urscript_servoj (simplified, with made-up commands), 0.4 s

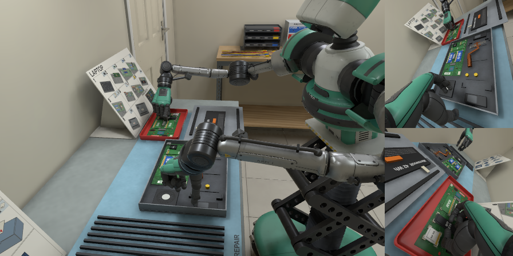R joints 67 41 -35 58 87 -89 -74, 611 -308 811, 2 0 -100, 21 98 0, 7, tips 18 31 106, 18 63 107, 6 44 69, -10 41 62, -21 40 56. L joints 97 62 -85 87 113 -63 -45, 572 254 879, -2 0 -100, -44 90 1, 46, tips 15 -16 125, 24 -77 125, 6 -78 125, -10 -40 66, -22 -39 60. Torso joints 176. Base. Camera 606 769 1330, -9 -88 -47, -99 11 -2
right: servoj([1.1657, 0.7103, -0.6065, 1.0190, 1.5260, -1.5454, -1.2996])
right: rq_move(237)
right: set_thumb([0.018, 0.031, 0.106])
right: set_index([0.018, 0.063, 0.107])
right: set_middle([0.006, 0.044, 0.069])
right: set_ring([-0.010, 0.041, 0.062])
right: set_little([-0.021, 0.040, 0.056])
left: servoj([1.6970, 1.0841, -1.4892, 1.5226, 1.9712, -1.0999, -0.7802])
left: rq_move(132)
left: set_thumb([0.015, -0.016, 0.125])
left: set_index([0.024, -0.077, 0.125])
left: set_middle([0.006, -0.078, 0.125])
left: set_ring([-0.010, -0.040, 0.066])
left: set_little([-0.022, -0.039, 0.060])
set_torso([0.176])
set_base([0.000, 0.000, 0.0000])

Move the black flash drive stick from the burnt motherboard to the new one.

right: servoj([1.1993, 0.7209, -0.5947, 1.0821, 1.5288, -1.5895, -1.2236])
right: rq_move(255)
right: set_thumb([0.018, 0.034, 0.104])
right: set_index([0.018, 0.059, 0.106])
right: set_ring([-0.010, 0.041, 0.063])
left: set_ring([-0.009, -0.040, 0.066])
left: set_little([-0.021, -0.039, 0.059])
set_base([0.000, 0.000, -0.0001])
